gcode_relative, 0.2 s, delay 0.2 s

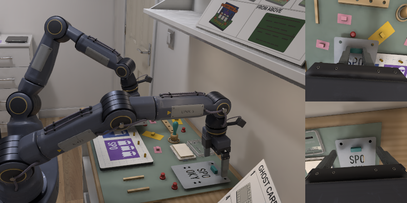R 692 -276 55, 14 0 -99, -1 -100 0, 110. L 518 107 71, 27 0 -96, -1 -100 0, 31. Base. Camera 185 -1009 626, 31 87 -39, 95 -31 7

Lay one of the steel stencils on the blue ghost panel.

T1 G91 G1 X0.0 Y-0.3 Z-0.3
T2 G91 G1 X-15.1 Y-13.2 Z-7.1 A0.0 B0.0 C0.0 S21.6
